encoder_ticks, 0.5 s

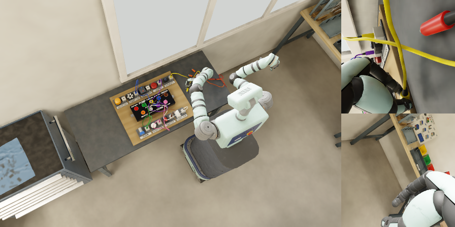R joints 68 4 65 133 -36 -122 8, 270 -521 1058, -25 -4 -97, 17 -99 0, 11, tips 13 23 104, 13 55 105, 5 37 62. L joints 96 1 -111 49 135 -137 143, 484 68 850, -47 55 -69, -76 -65 0, 1, tips 13 -30 104, 13 -49 106, 5 -36 57. Torso joints 244. Base. Camera -154 722 2694, 26 -22 -94, -47 -88 7
2825,2098,2791,3557,1638,663,2143,11,13,23,104,13,55,105,5,37,62,3135,2058,781,2609,3581,484,3676,1,13,-30,104,13,-49,106,5,-36,57,244,0,0,2048

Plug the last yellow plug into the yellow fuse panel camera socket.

2825,2098,2791,3556,1638,663,2143,11,13,23,104,13,56,105,5,37,62,3210,2098,772,2686,3662,460,3706,1,14,-41,101,15,-36,102,5,-37,53,244,0,0,2048
